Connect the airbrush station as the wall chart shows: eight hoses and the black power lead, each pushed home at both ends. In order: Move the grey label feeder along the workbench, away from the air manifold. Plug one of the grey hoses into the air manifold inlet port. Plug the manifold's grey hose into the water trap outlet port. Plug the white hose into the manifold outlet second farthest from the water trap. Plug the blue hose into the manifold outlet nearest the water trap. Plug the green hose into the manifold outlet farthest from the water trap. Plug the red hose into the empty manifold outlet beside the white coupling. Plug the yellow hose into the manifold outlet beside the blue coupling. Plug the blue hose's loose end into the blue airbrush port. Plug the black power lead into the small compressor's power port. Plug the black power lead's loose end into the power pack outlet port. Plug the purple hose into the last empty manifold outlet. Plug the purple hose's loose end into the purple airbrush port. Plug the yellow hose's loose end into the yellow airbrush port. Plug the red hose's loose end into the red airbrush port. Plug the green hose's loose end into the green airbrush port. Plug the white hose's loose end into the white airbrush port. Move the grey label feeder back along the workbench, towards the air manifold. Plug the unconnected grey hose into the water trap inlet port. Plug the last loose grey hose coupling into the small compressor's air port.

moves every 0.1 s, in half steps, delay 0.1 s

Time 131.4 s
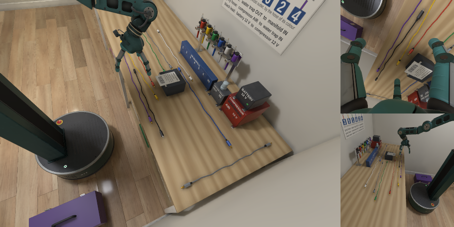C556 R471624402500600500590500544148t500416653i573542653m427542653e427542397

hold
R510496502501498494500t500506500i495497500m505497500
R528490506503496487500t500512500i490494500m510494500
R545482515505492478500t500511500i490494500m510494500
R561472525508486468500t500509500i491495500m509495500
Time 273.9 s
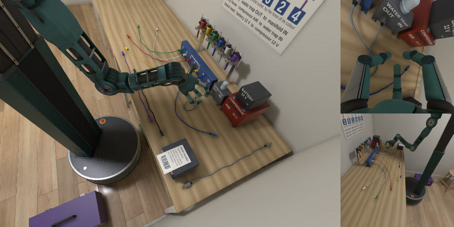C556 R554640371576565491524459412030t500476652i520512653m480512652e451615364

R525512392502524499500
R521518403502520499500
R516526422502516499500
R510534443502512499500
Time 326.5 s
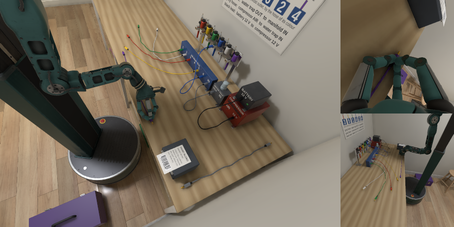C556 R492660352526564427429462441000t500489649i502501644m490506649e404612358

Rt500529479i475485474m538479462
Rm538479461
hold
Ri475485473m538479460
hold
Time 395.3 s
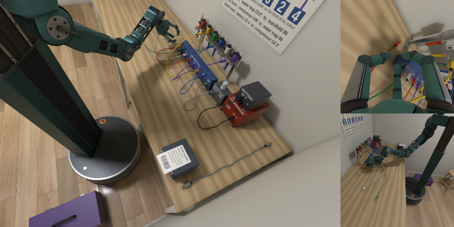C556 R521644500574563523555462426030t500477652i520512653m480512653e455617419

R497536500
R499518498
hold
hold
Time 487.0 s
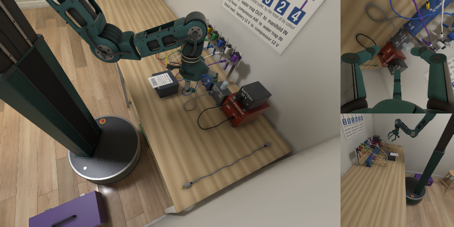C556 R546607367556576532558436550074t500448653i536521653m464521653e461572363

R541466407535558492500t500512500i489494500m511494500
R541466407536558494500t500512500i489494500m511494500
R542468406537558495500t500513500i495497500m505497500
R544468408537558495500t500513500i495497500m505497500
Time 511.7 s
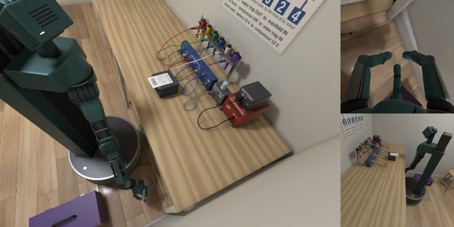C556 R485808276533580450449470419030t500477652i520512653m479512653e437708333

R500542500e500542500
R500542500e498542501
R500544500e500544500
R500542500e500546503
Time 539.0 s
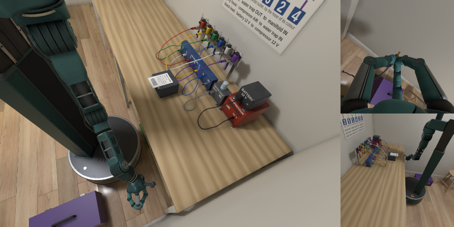C556 R484723260517560422426455450000t500490649i500500645m490506650e431653348

R500458500e500458500
R500458500e500458500
R500458500e500458500
R500462500e500458500
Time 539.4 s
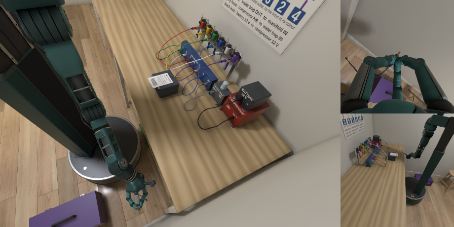C556 R484714260517560422426455450000t500490649i500500645m490506650e431644348

R500466500e503458497
R500474500e503460495
R500480500e503472497
R500488500e500486500
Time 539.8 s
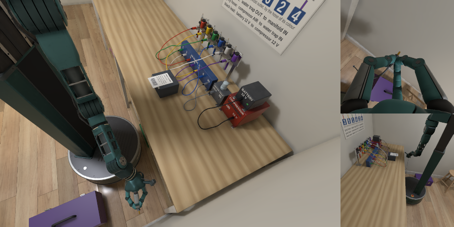C556 R484708260517560422427455450000t500490649i500500645m490506650e432635347

hold
R500496500
hold
R500498500
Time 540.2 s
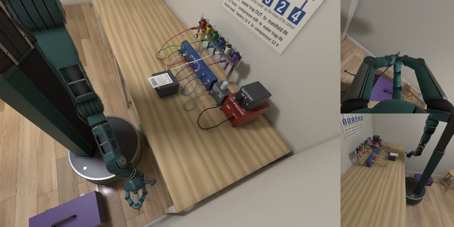C556 R484707260517560422427455450000t500490649i500500645m490506650e432634347

hold
hold
hold
hold
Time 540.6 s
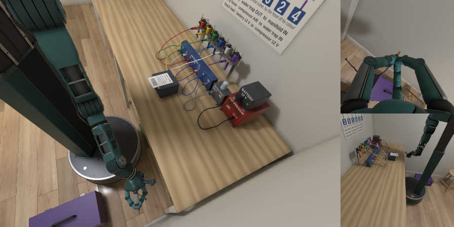C556 R484707260517560422426455450000t500490649i500500645m490506650e432634347

hold
hold
hold
hold
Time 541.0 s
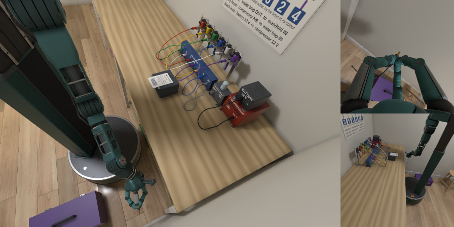C556 R484707260517560422426455450000t500490649i500500645m490506650e432634347

hold
hold
hold
hold
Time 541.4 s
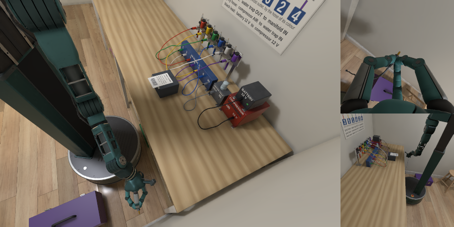C556 R484707260517560422426455450000t500490649i500500645m490506650e432634347

hold
hold
hold
hold
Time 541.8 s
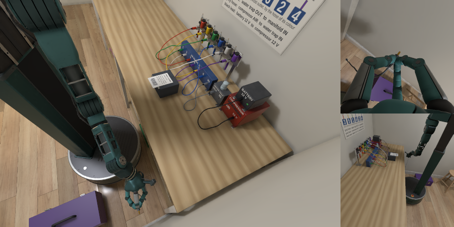C556 R484707260517560422426455450000t500490649i500500645m490506650e432634347

hold
hold
hold
hold
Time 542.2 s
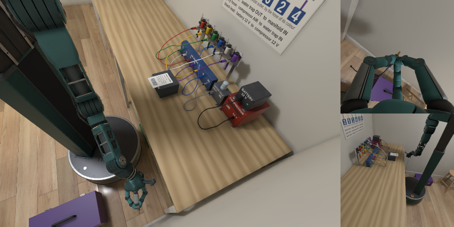C556 R484707260517560422426455450000t500490649i500500645m490506650e432634347

hold
hold
hold
hold
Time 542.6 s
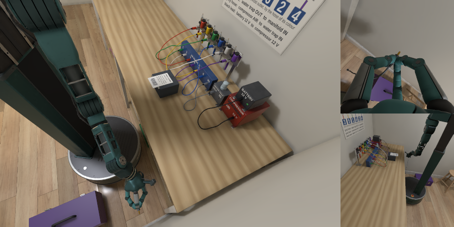C556 R484707260517560422426455450000t500490649i500500645m490506650e432634347

hold
hold
hold
hold
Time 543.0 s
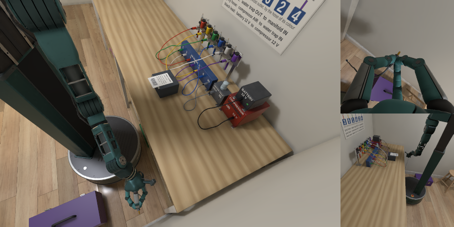C556 R484707260517560422426455450000t500490649i500500645m490506650e432634347

hold
hold
hold
hold
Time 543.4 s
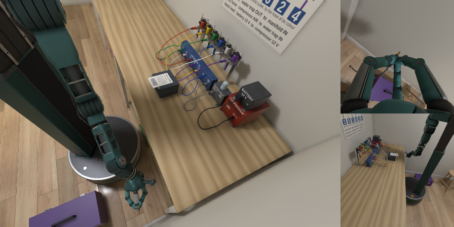C556 R484707260517560422426455450000t500490649i500500645m490506650e432634347

hold
hold
hold
hold
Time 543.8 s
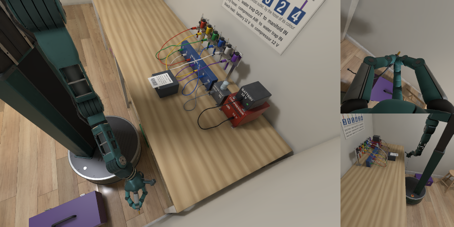C556 R484707260517560422426455450000t500490649i500500645m490506650e432634347

hold
hold
hold
hold
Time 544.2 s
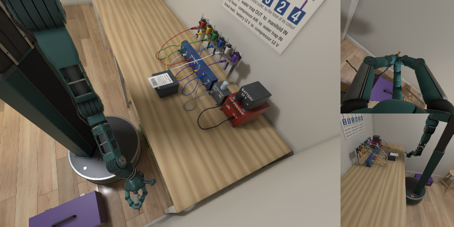C556 R484707260517560422426455450000t500490649i500500645m490506650e432634347

hold
hold
hold
hold
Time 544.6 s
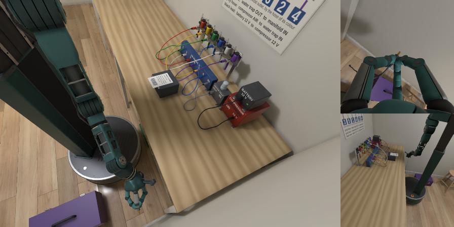C556 R484707260517560422426455450000t500490649i500500645m490506650e432634347

hold
hold
hold
hold
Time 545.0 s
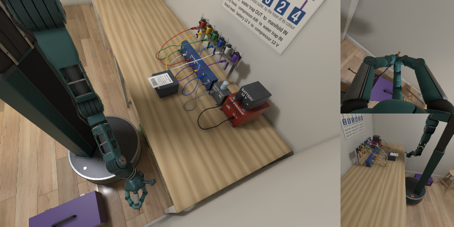C556 R484707260517560422426455450000t500490649i500500645m490506650e432634347

hold
hold
hold
hold
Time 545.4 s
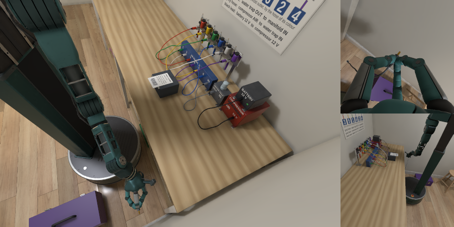C556 R484707260517560422426455450000t500490649i500500645m490506650e432634347

hold
hold
hold
hold
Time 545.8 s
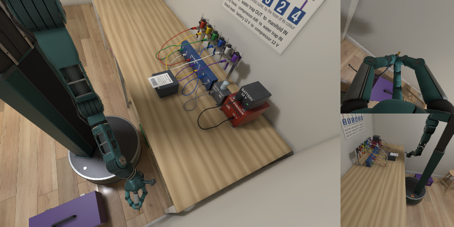C556 R484707260517560422426455450000t500490649i500500645m490506650e432634347

hold
hold
hold
hold
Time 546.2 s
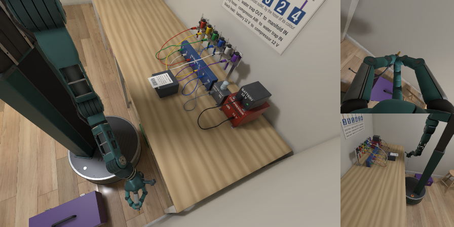C556 R484707260517560422426455450000t500490649i500500645m490506650e432634347

hold
hold
hold
hold
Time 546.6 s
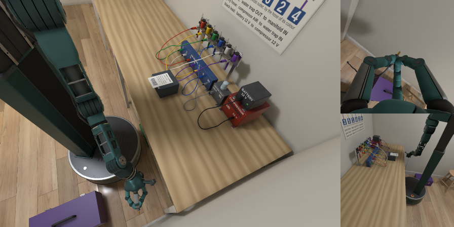C556 R484707260517560422426455450000t500490649i500500645m490506650e432634347

hold
R500480500496500498500
R497456500493500498500
R496434501490502498500
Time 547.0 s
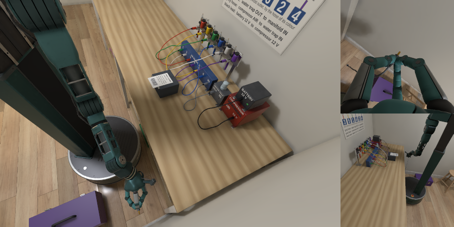C556 R484704260517558420426454451000t500490649i500500645m490506650e431634348

R496418501487502497500
R498404501486500496500t500523485i478488480m530482473
R498394501483500495500t500526482i475486475m534481468
R497390500482500494500t500529478i472484470m537479462
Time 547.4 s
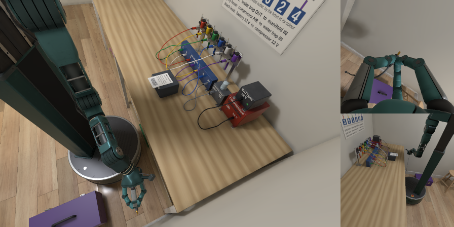C556 R484686260518551416425452455000t500490649i500500645m490506650e427636356

R497388500481498495500t500531477i471483468m538478460
R497390500481498495500
R498390501481498495500
R501388502481498492500
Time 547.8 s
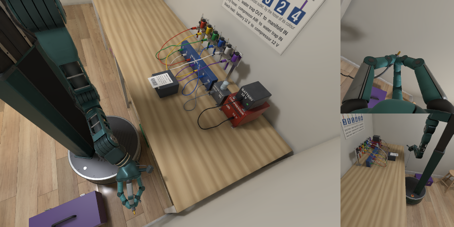C556 R483662260521538410423449461000t500490649i500500645m490505650e423636361

R501388502480498491500t500529479i473484471m536479463
R500390503478496492500t500529478m537479462
R500392503478496492500t500529479m536479463
R501390502477494491500t500524484i478487479m532482471
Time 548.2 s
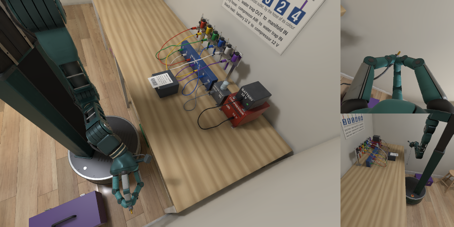C556 R483638261525523406421448466000t500490649i500500645m490505650e422636363

R504390502476494489500t500522486i481489482m529483475
R504390502476492489500
R505390503476492489500
R505390503474490487500
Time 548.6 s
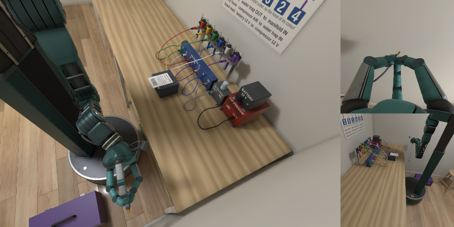C556 R484614261531505405419449471000t500489649i500500645m490506650e423636361

R508392504473490486500
R509390505475488485500
R512390506476488486500
R516392507477488488500
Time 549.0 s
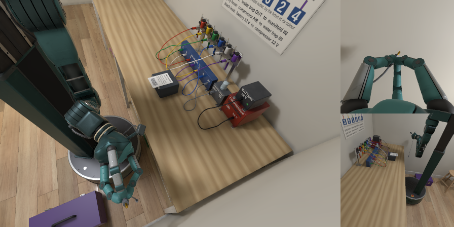C556 R486591263538485409416453473000t500489649i500500645m490506650e426636355

R519392508479488486500
R522392511481486487500
R524394511486484489500
R531396513487484490500
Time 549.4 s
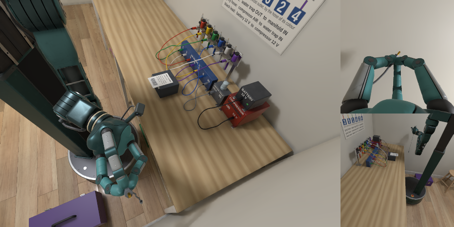C556 R491568265544469416415457472000t500489649i500500645m490506650e432633344

R540398517488484492500
R553406524492482494500
R565416529495480497500
R577432535499480498500
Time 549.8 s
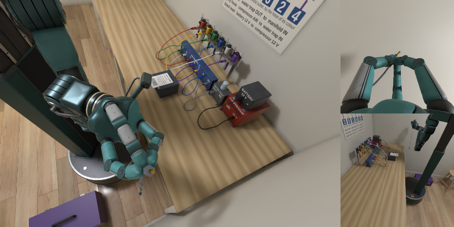C556 R500547269552460424416459464000t500489649i500500645m490506650e442625329

R584446540501478502500
R593462545504478505500
R598476547505480506500
R599490548505482509500
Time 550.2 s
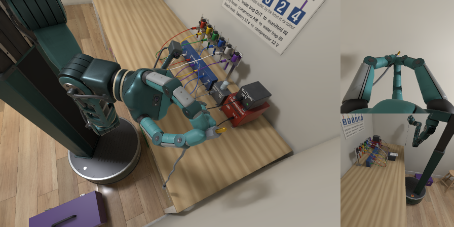C556 R519537278563463432423459451000t500489649i500500645m490506650e456616321

R599496548506482511500t500523485i479488480m530482473
R599500548506482511500
R599502548506482511500
R599504548506484511500t500527481i476486475m534481467
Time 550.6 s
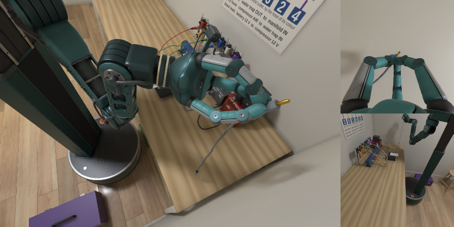C556 R540536288574470440433456440000t500489649i500500645m490506650e469609325

R600506550506484511500t500529478i473484470m537479462
R600508550506486511500t500531477i471483468m538478460
R597508550504486512500
R593508548504486512500
